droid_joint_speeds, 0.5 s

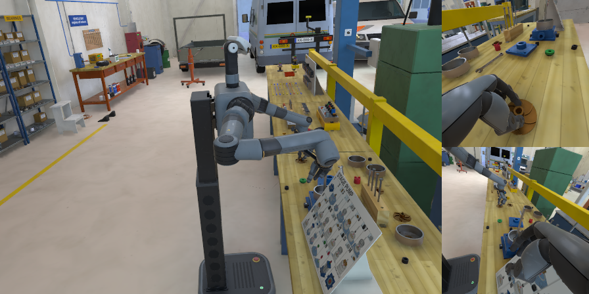R joints -39 75 35 118 123 -78 -37, 332 -381 283, -32 27 -91, 64 77 0, 24, tips 17 27 124, 25 67 124, 6 67 125, -13 40 66. L joints 34 52 -45 51 114 -72 -62, 498 366 23, -40 -20 -90, -57 82 8, 7, tips 16 -29 123, 25 -62 124, 6 -44 72, -13 -40 64. Torso joints 800. Base. Camera -37 -1557 933, 0 92 -38, 100 -3 -7

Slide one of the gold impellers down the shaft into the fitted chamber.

[0.00, 0.00, 0.00, 0.00, 0.00, 0.00, 0.00, 0.74, 0.000, 0.000, 0.000, 0.000, 0.000, 0.000, 0.000, 0.000, 0.000, 0.000, 0.000, 0.000, -0.06, 0.20, 0.04, 0.33, 0.03, 0.00, 0.18, 1.00, 0.000, 0.007, 0.003, 0.001, -0.006, 0.002, 0.000, 0.000, -0.007, 0.000, -0.002, -0.005, 0.000, 0.000, 0.000, 0.000]
